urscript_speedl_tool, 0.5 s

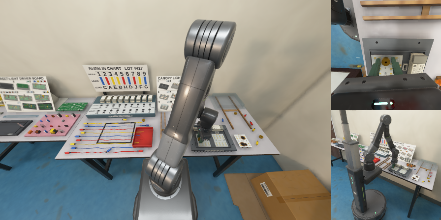R 228 651 381, 0 100 0, -10 0 100, 31. Base. Head 0 45. Camera 709, 0 71 71, 100 0 0

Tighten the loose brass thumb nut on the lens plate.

speedl(in_tool([0.000, 0.000, -0.001, 0.00, 0.01, -2.09]), a=5)
rq_move(183)
set_base([0.000, 0.000, 0.000])
set_head([0.00, 0.00])
